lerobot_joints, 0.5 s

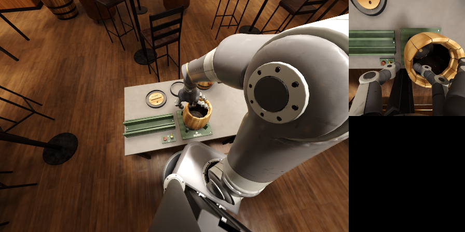R joints -59 12 -15 127 -8 48 83, 349 287 281, 0 0 -100, 58 -82 0, 32, tips 0 -29 176, 30 124 157, 0 27 178, -30 124 158. Torso joints 830. Base. Camera -7 184 917, 37 20 -91, 47 -88 0
{"j1.pos": -59.3, "j2.pos": 12.4, "j3.pos": -15.5, "j4.pos": 126.8, "j5.pos": -7.8, "j6.pos": 48.1, "j7.pos": 82.6, "grip.pos": 21, "thumb_x.pos": 0.0, "thumb_y.pos": -28.5, "thumb_z.pos": 175.9, "index_x.pos": 30.3, "index_y.pos": 123.9, "index_z.pos": 157.4, "middle_x.pos": 0.0, "middle_y.pos": 26.9, "middle_z.pos": 178.1, "ring_x.pos": -30.3, "ring_y.pos": 123.7, "ring_z.pos": 157.5, "t1.pos": 830.4, "forward.pos": 0.0, "left.pos": 0.0, "turn_left.pos": 0.0}

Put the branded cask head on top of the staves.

{"j1.pos": -67.5, "j2.pos": 22.2, "j3.pos": -19.4, "j4.pos": 106.2, "j5.pos": -8.0, "j6.pos": 62.2, "j7.pos": 105.1, "grip.pos": 22, "thumb_x.pos": 0.0, "thumb_y.pos": -29.4, "thumb_z.pos": 175.9, "index_x.pos": 30.3, "index_y.pos": 124.2, "index_z.pos": 157.5, "middle_x.pos": 0.0, "middle_y.pos": 28.0, "middle_z.pos": 178.1, "ring_x.pos": -30.3, "ring_y.pos": 123.5, "ring_z.pos": 157.4, "t1.pos": 830.7, "forward.pos": -0.2, "left.pos": 0.0, "turn_left.pos": 0.0}
